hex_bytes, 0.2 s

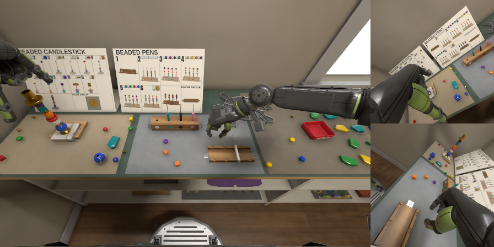R 121 485 347, -4 100 -1, -100 -4 8, 14, tips 15 26 125, 15 67 126, 7 43 74, -10 40 66, -22 39 59. L -318 198 241, 0 100 0, 0 0 -100, 72, tips 15 12 123, 16 -105 124, 6 -44 75, -10 -40 67, -21 -39 60. Base. Head 0 50. Camera 565, 0 77 64, 100 0 0

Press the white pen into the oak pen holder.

85E6AA7F482A9F3806DBB800800800800800800800800800800800800800800800800800800800800800401800800800800800800800800800800800800800800800800800800800800
